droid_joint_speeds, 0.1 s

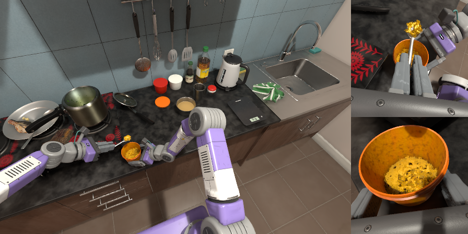R joints 5 59 4 114 126 36 -10, 506 25 844, 48 71 -52, 83 -56 0, 86. L joints 47 40 49 107 4 32 94, 501 108 999, 26 -74 -62, -94 -34 1, 8. Torso joints 228. Camera 42 -27 1663, 60 -23 -77, -36 -93 0

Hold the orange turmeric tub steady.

[-0.01, 0.00, 0.00, 0.00, 0.01, 0.00, -0.01, 0.18, -0.02, -0.22, 0.04, -0.43, 0.23, 0.25, 0.21, 1.00, 0.000]
